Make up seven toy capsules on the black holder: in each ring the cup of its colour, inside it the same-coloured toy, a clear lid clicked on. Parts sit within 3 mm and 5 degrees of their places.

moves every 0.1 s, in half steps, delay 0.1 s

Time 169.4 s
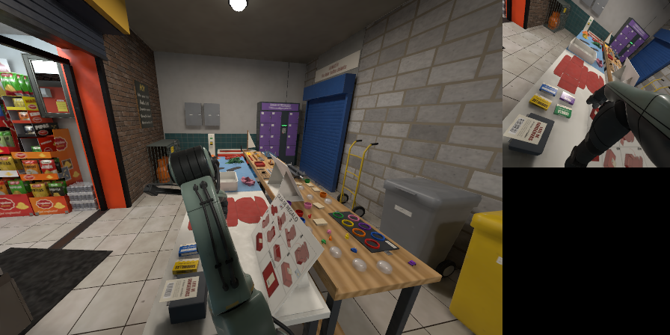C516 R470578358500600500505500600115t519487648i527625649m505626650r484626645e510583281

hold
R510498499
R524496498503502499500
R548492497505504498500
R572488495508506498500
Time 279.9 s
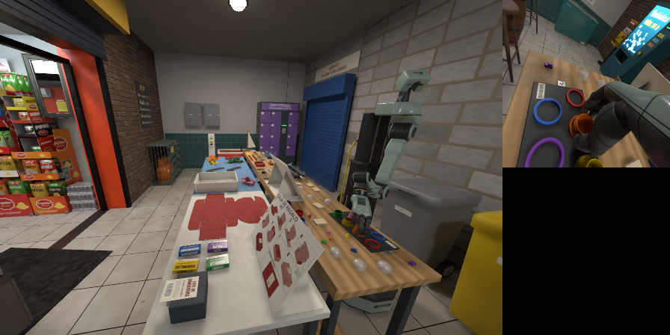C516 R641630433500600500458500409042t521524649i531584650m508585649r487551569e714609506

hold
R497502501t499505499m500499500
Rt500502500i500499500
Rt500499500i500501500m500501500
hold
Rt500499500i500501500m500502500
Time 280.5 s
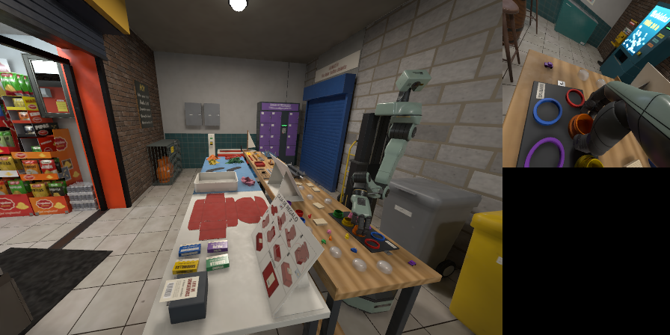C516 R641630433500600500458500409044t521523649i532585650m508586649r487551569e714609506

Rt500499500i500501500
Rt500497500i500503500m500503500
Rt500496500i500504500m500504500
Rt500497500i500504500r500499502
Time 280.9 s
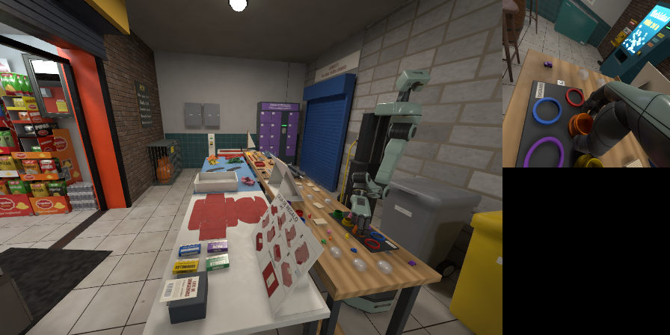C516 R641630433500600500458500409048t521521649i532587650m508588649r487551569e714609506

Rt499500500i499504500r500498506
Rm500501501r500499507
Rm500501501r500499507
Rr500500505
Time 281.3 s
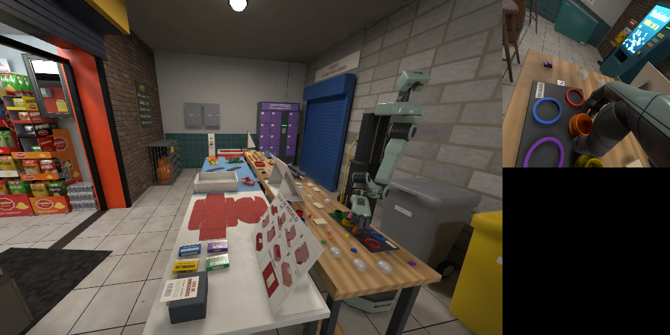C516 R641630433500600500458500409053t520520649i531592650m508591650r487549575e714609506

hold
hold
R499484502t500499500i500502500m500502500
R493468505500502500500
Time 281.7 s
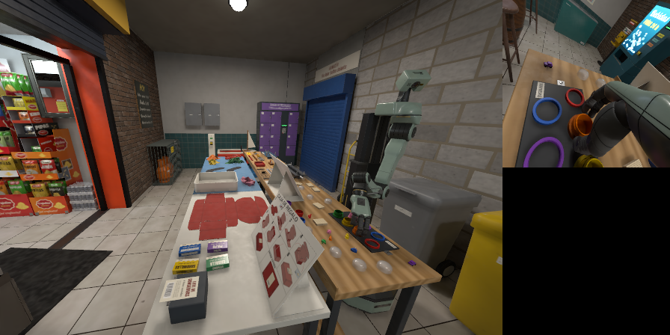C516 R641630433500600500458500409053t520520649i531592650m508592650r487549579e713609506

R474456518500510500500
R454458534500518500500
R434474548500526500500
R423490555500532500500
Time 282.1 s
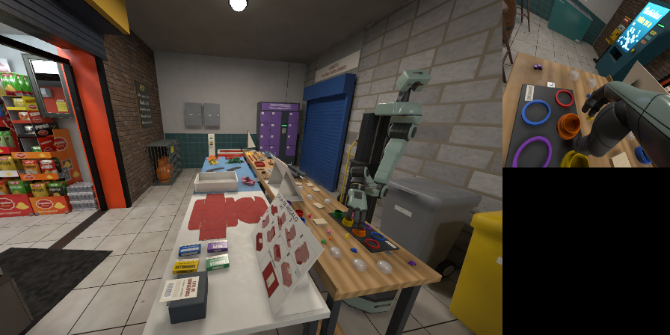C516 R633621438500600500449500414055t520519649i531594650m508594650r487549579e707606506

R418498560500532500500
R417500559500532500500
R418500560502534501500
R418500560502534501500
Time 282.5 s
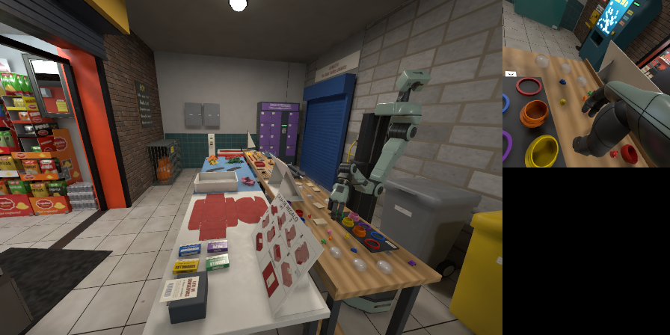C516 R615621450501600500429500429055t520519649i531594650m508594650r487549579e700604508

R418500560502534501500
R417500559501534503500
R417500559501534503500
R419500558501534503500
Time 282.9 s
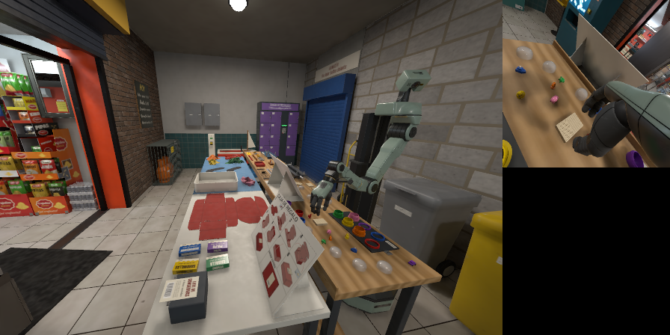C516 R596621463501600500413500450056t520519649i531594650m508594650r487549579e692599509

R424500554501530503500
R434500548502526501500
R453500535502520501500
R470500520501512503500
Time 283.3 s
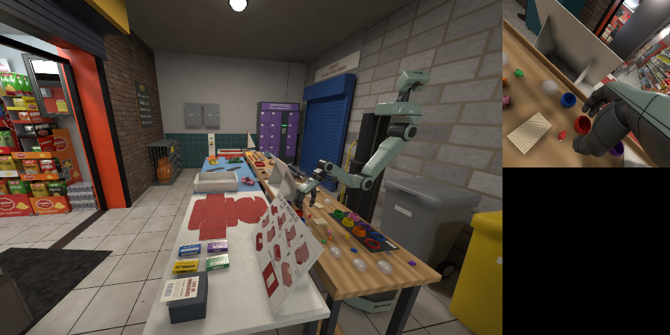C516 R580620474501600500405501470056t520519649i531594650m508594650r487549579e684594511

R485500510501506503500
hold
hold
hold
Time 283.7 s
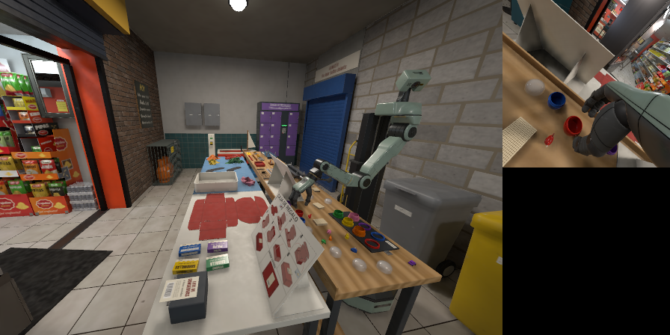C516 R577621476500600500403500474056t520519649i531594650m508594650r487549579e683593511

hold
R498512495
R494526490
R492538489
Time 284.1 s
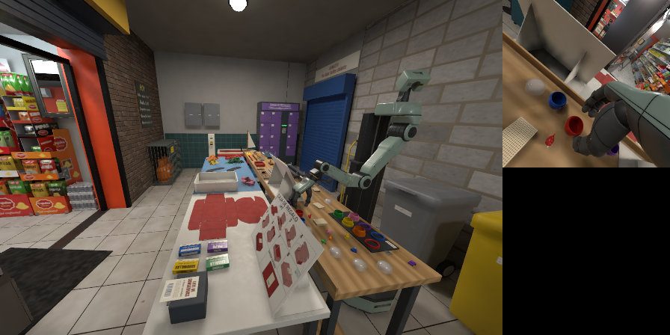C516 R577623475500600500404500474056t520519649i531594650m508594650r487549579e683593510

R494542490
R498538495
R501528498
R500514500
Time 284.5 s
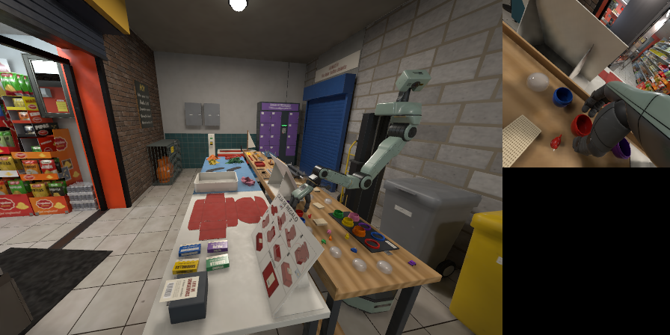C516 R576632474500600500404500474056t520519649i531594650m508594650r487549579e684594510

hold
hold
Rt500502500i500498500m500498500
Rt500506500i500495500m500494500
hold
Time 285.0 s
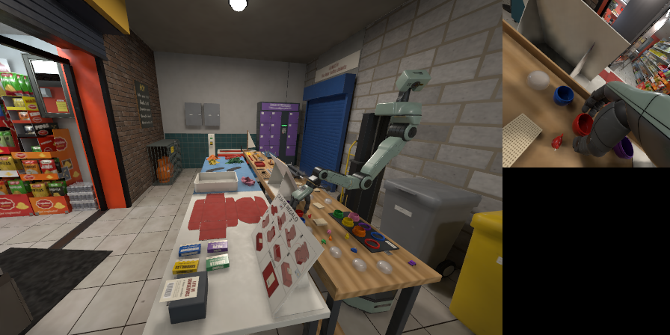C516 R576632474500600500404500474052t520521649i531592650m508592650r487549579e684594510

Ri500495500m500494500
Rt500504500i500495500m500494500
Rt500499500i500495500m500499500
Ri500499500m500499500
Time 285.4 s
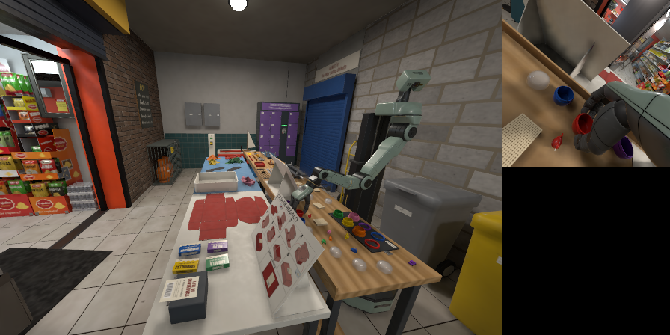C516 R576632474500600500404500474044t520523649i531586650m508586651r487549579e684594510

Rt500505499i500499500m500498499r500500499
Rt500509499i500499500m500496499r500500496
Rt500508499
Rt500507499i500496499m500495499r500500496
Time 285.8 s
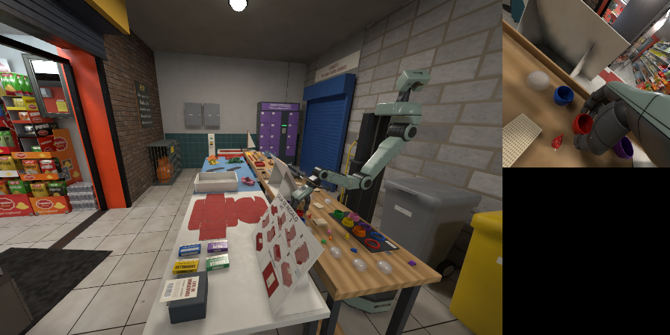C516 R576632474500600500404500474043t520525649i531587650m508586650r487549576e684594510

Rr500500497
Rr500500497
R502498501r500501497
R503482499
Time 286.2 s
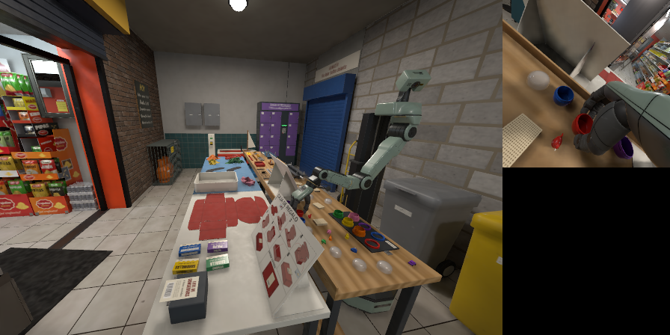C516 R576632474500600500404500474042t520524649i531586650m508586650r487549572e684594510

R506464494500498500500t501507499r500501497
R524450477500490500500
R544446458500482500500
R563466441500474500500
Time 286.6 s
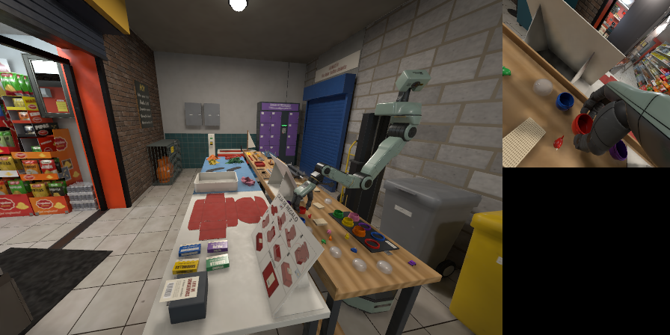C516 R581622469499600500406499467042t520524649i531586650m508585650r487550570e685595509

R576488430501468498500
R583500425499466497500
R582500424499466497500
R582502424499466497500
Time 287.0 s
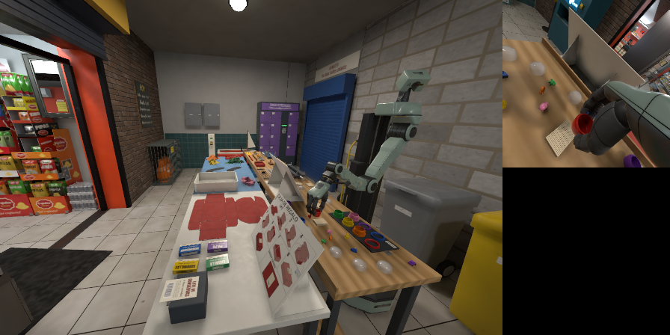C516 R599620454499600500417500445042t520524649i531586650m508585650r487550569e693599505

R582502424498466499500
R582500424498466499500
R583502425501468498500
R582500424501468498500
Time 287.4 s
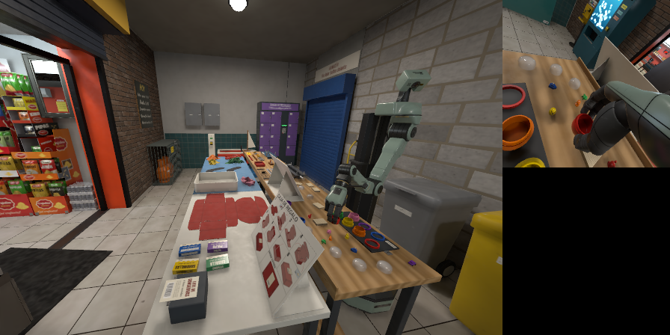C516 R617620437499600500433500426042t520524649i531586650m508585650r487550569e700602502

R582500424499466497500
R581502426499466497500
R580502428498466499500
R575502432498470499500
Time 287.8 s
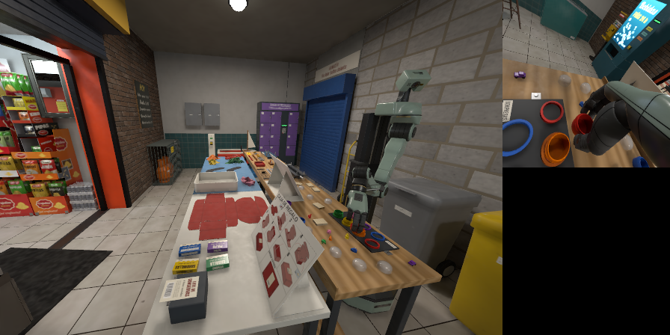C516 R635621421499600500454500411042t520524649i531586650m508585650r487550569e705603497

R563508441499474497500
R538526464499484497500
R515542486498494499500
R504542497
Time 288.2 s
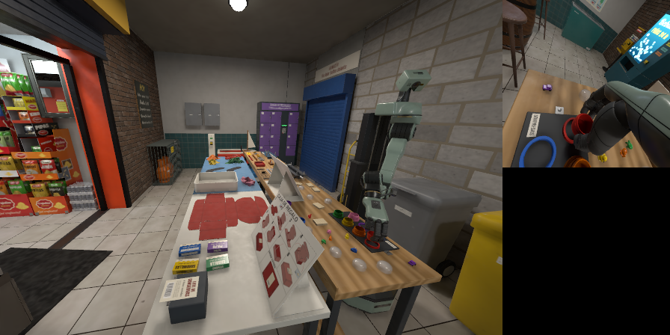C516 R645626413500600500466500406042t520524649i531586650m508585650r487550569e709604495

R502530501
R502516501
hold
hold
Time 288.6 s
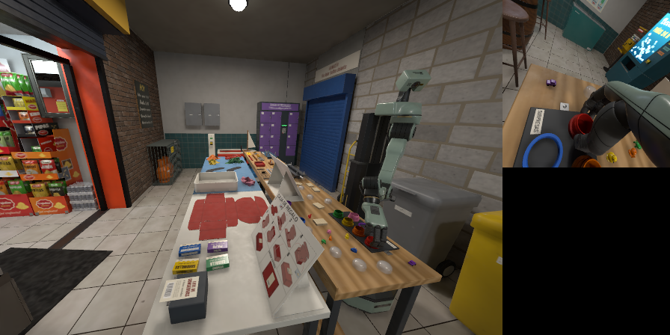C516 R645630413500600500466500406042t520524649i531586650m508585650r487550569e710605496

hold
Rt500504500i499499500m500498500
R500500500t499500500i500499500m500499500
Rt500499500i500501500m500501500
hold
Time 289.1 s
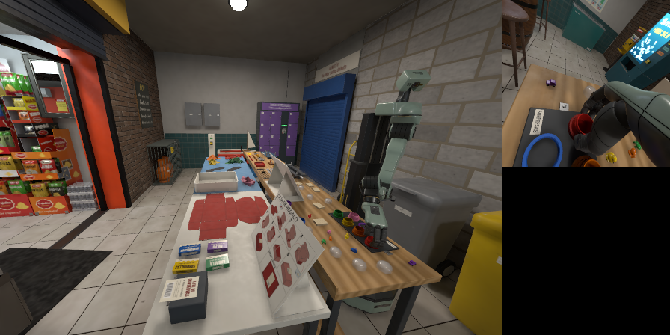C516 R645630413500600500466500406044t520523649i531586650m509586651r487550569e710605497

Rt500499500i500502500m500502500
hold
Rt500496500i500504500m500504500
Ri500504500m500505500r500499502
Rt500498500r500499506
Rr500499507
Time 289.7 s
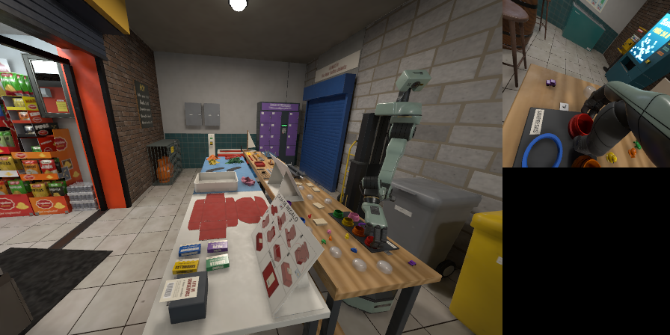C516 R645630413500600500466500406053t520519649i531591650m509591651r487549570e710605497

Rt500501500m500501499r500499507
hold
Rr500500503
hold
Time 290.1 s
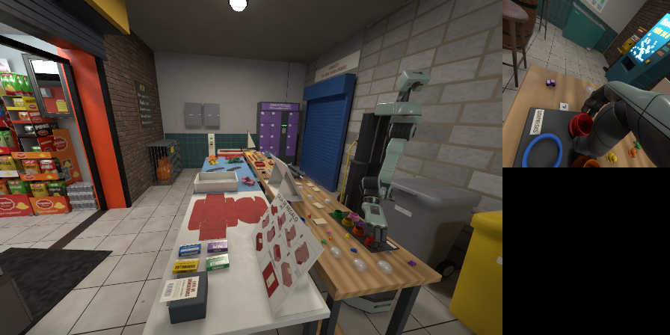C516 R645630413500600500466500406053t520520649i531592650m509593650r487548579e710605497

hold
R497482501t500499500i500502500m500501500
R490464506
R468456521
R443460537
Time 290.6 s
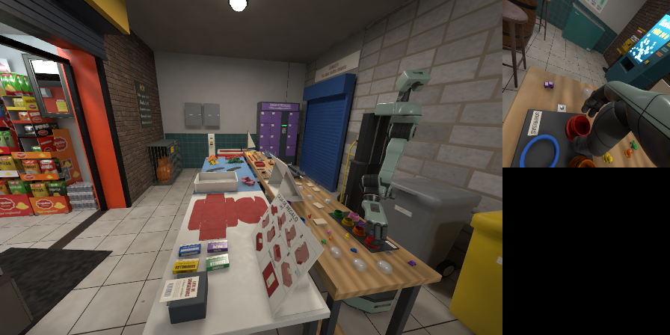C516 R643625414500600500466500406055t520519649i531593650m509593650r487549579e707603496

R422474548500502500500
R411492556501504498500
R406500557
R406500557500504500500
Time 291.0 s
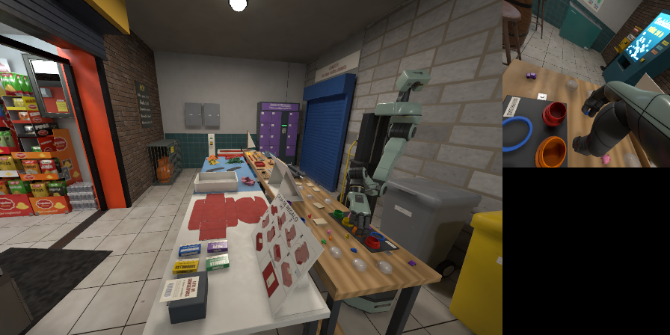C516 R625621424501600500464500407055t520519649i531593650m509594650r487549579e695598497

R408500558
R408500558501504503500
R408498558501504503500
R408498558499504502500
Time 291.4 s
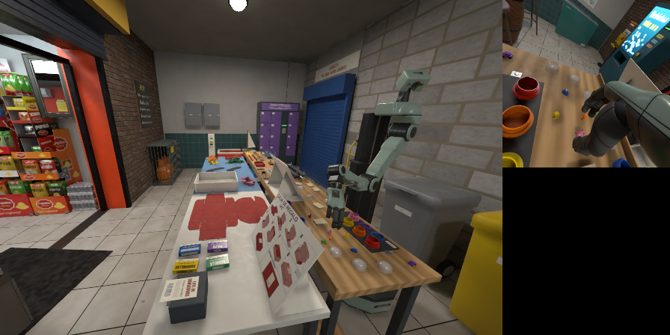C516 R604621437501600500462500408055t520519649i531593650m509594650r487549579e683590501

R408498558499504502500
R409500556502504501500
R413500552501504503500
R423498546
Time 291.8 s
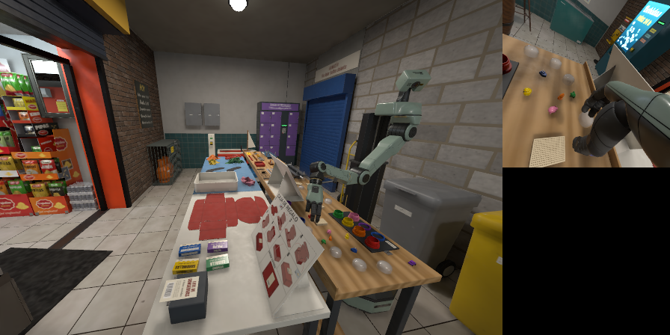C516 R583621449501600500460501409055t520519649i531593650m509594650r487549579e669578505

R444498535499502502500
R464498523
R483500509501502503500
hold
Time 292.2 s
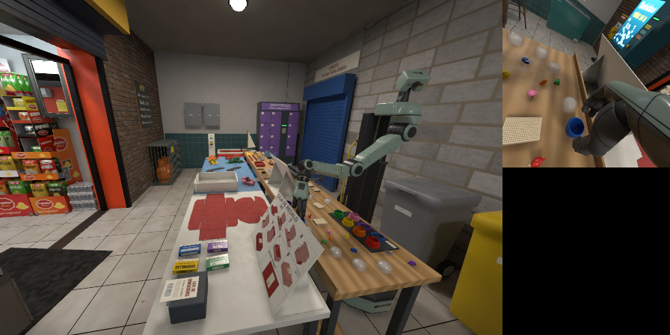C516 R572621456501600500458500409055t520519649i531593650m509594650r487549579e663570507

R501498498
hold
R500502500
R503514495
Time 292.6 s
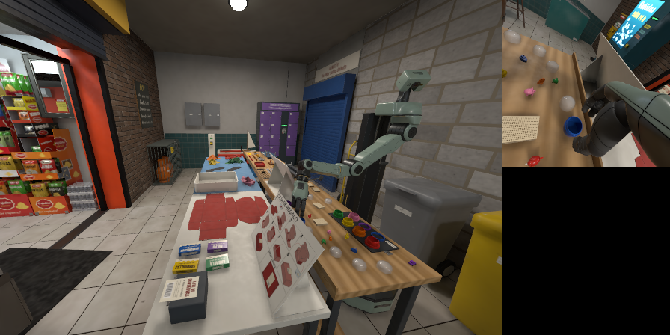C516 R572621456500600500458500409055t520519649i531593650m509594650r487549579e663571507

R504526489
R505536487
R504540489
R503538495
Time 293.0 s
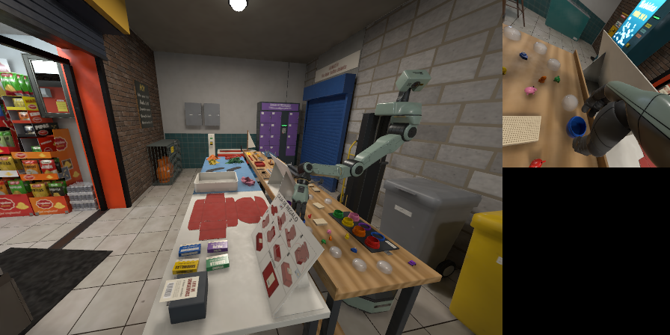C516 R572627454500600500458500409055t520519649i531593650m509594650r487549579e664571506

R501528498
R500514500
hold
hold
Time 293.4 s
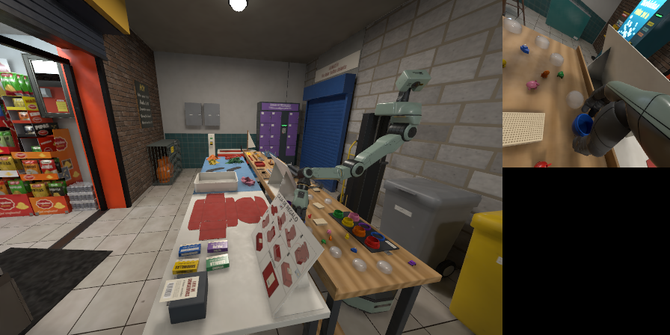C516 R573632453500600500458500409055t520519649i531593650m509594650r487549579e664571506

Rt500502500i500498500m500499500
Rt500506500i500495500m500495500
hold
Rt500505500i500495500m500495500
Rt499504500i500495500m500495500
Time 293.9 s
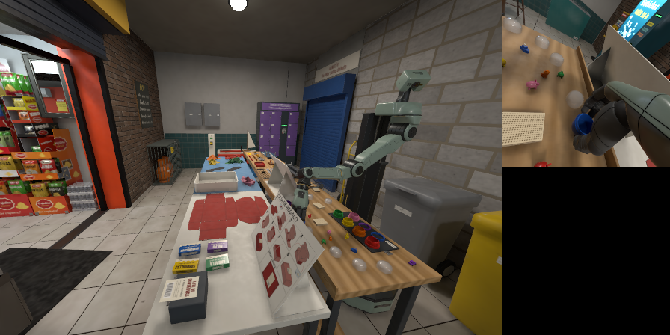C516 R573632453500600500458500409046t520524649i531589650m509589650r487549579e664571506

Rt499504500i500495500
Rt500499500i500498500m500501500
Rt501504499m499499500r500500499
Rt501508498i499498499m499497499r500500496
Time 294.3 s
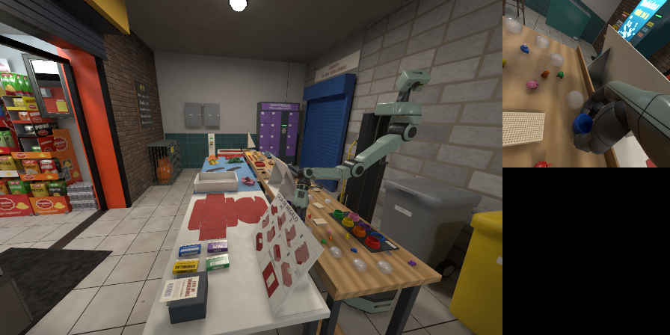C516 R573632453500600500458500409044t519524649i531586650m509588650r487549579e664571506

hold
Ri499496499m500496499r500500496
Rr500500497
Rr500500497
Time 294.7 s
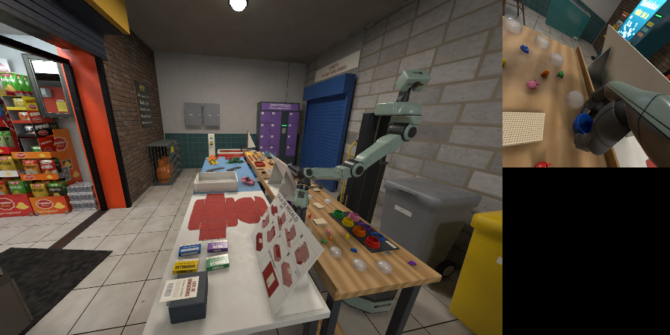C516 R573632453500600500458500409042t520526648i531586650m508587650r487549575e664571506

R500496500r500500497
R503482499
R508464498500498500500r500501497
R527456492501496498500
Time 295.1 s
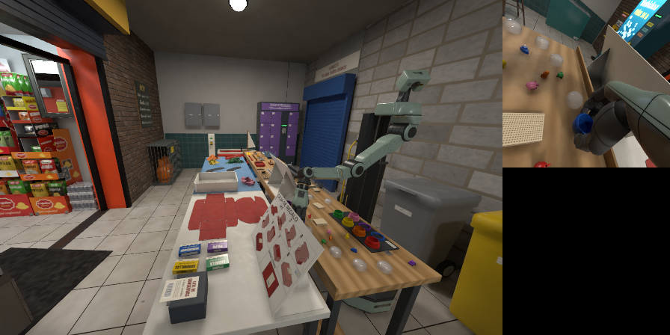C516 R573629453500600500458500409042t520525648i531586650m508587650r487549572e664572506

R545454486501494498500
R563464478500492500500r500501499
R585482472500488500500
R598496468501486498500
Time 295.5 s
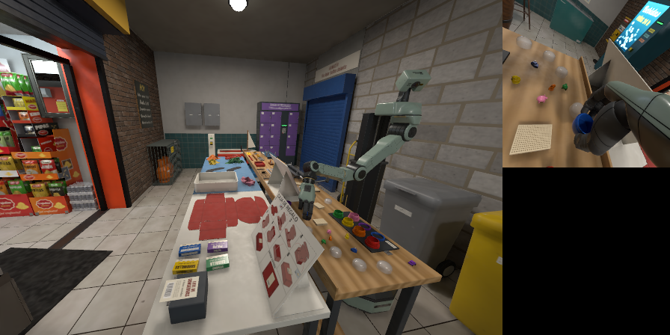C516 R584621450499600500463499407042t520525648i531586650m508587650r487550569e673583505

R604502466499484497500
R605502465499484497500
R606502466502484497500
R607500464502484497500
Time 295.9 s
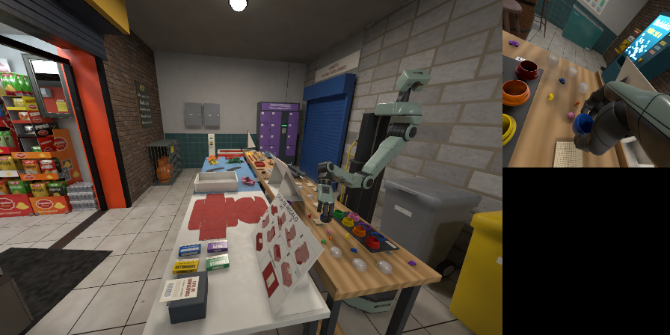C516 R607620443499600500474499404042t520525648i531586650m508587650r487550569e687594504

R607502464499484497500
R605502465499484497500
R605502465501484498500
R607500464501484498500
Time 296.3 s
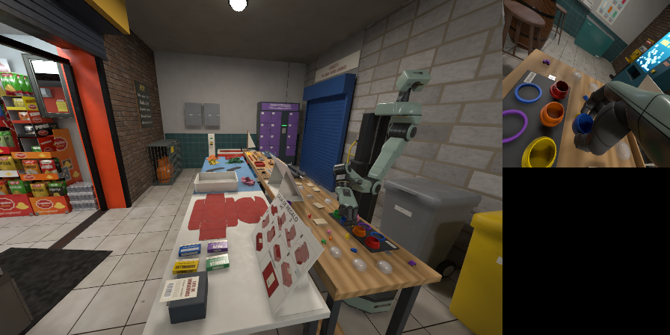C516 R630620436499600500485500401042t520525648i531586650m508587650r487550569e700602503

R607500464499484497500
R601502467499486497500
R591504469499486497500
R571516476501488498500t499506499
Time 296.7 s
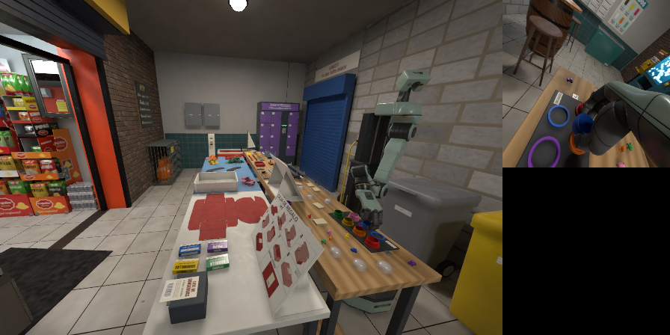C516 R653621429499600500496500400042t520525648i531586650m508587650r487550569e711607503

R539536488
R514544496499498497500
R503538499
R500524500
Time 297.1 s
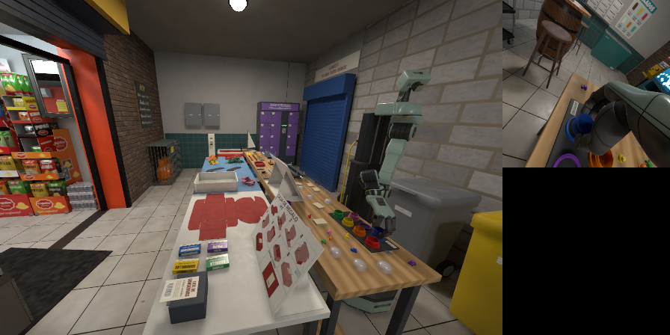C516 R661628426500600500500500400042t519525648i531586650m508587650r487550569e716609505

hold
R499504502
hold
hold
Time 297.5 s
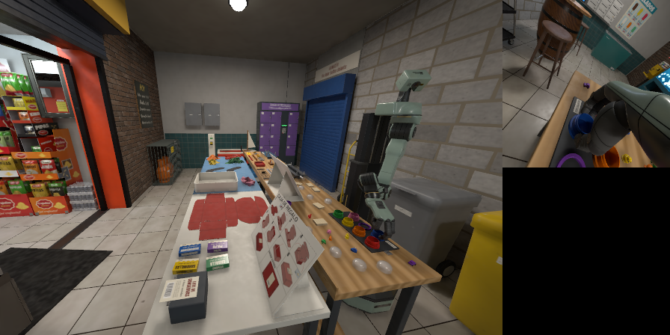C516 R661630426500600500500500400042t519525648i531586650m508587650r487550569e716609505

Rt500504500i500498500m500498500
Rt500501500i500499500m500499500
R498502499t500499500i500501500m500501500
hold
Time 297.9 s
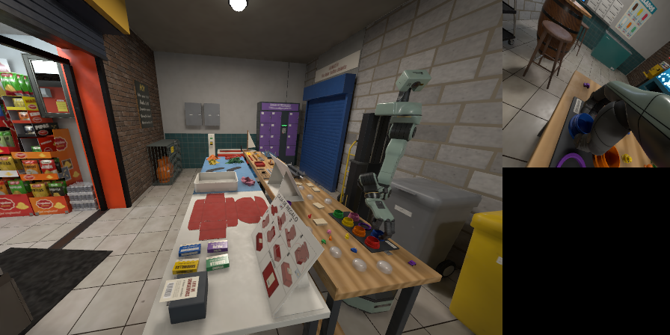C516 R661630426500600500500500400043t520525649i531586650m508587650r487550569e716609505

Rt500499500i500501500m500501500
Rt500499500i500501500m500502500
Rt500496500i500504500m500504500
hold
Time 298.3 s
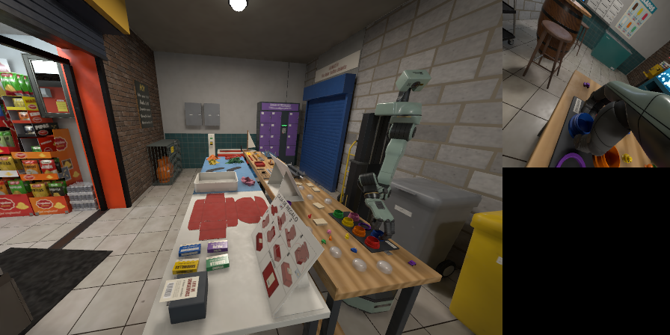C516 R661630426500600500500500400046t520523649i531588650m508589650r487550569e716609505

Rt500498500r500499502
Rr500498506
Rr500499507
Ri500501500r500499507
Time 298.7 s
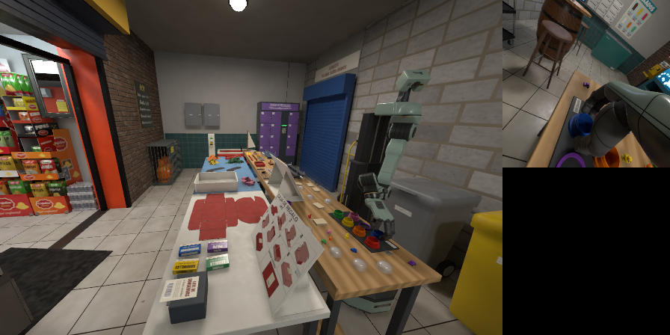C516 R661630426500600500500500400052t520520648i531591650m508592650r487549573e716609505

Rr500500505
hold
hold
R500484500t500498500i500501500m500502500
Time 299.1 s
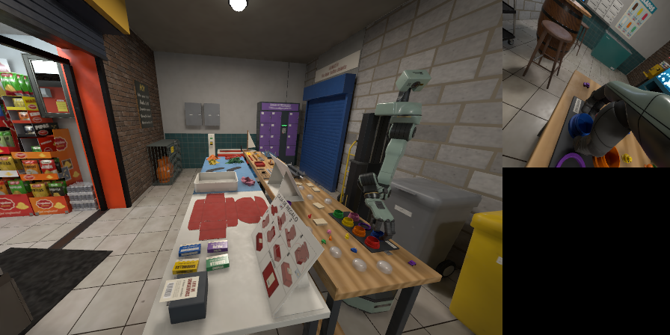C516 R661630426500600500500500400052t520521648i531592650m508592650r487549579e716609505

R498464503
R485446514501504503500
R465440529503508504500
R444456547503510506500
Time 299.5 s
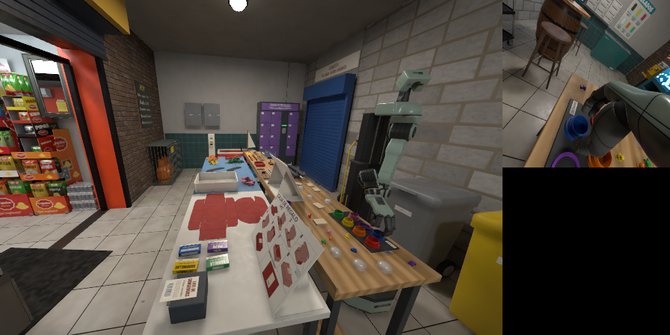C516 R658621428498600500498500400055t520519648i531593650m508594650r487549579e712608504

R430482559504512509500
R424496565504514509500
R423500567504516509500
R423500567503516511500
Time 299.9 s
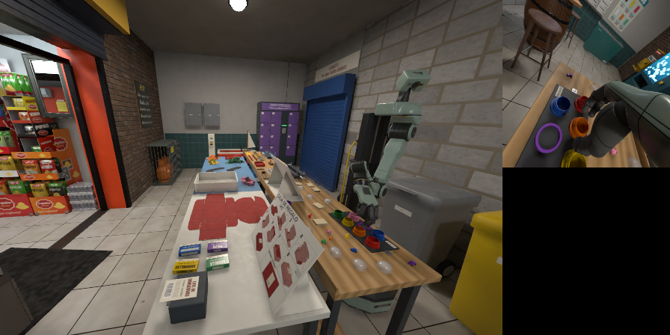C516 R642617441493600503488502401055t520519648i531593650m508594650r487549579e707606507

R422500566505514512500
R422500566505514512500
R423498564505516512500
R424500565506516510500
